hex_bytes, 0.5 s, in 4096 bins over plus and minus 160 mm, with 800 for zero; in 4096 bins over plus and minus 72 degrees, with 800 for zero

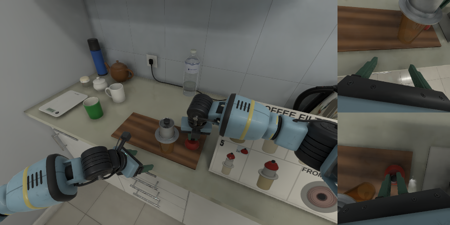R 105 505 422, 2 97 24, 99 1 -11, 16. L -106 528 326, 44 74 50, 75 1 -66, 86. Base. Camera 1440, 0 65 76, 100 0 0

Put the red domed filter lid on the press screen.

85C7DD43582A801755FFF800800800800800800382800800800
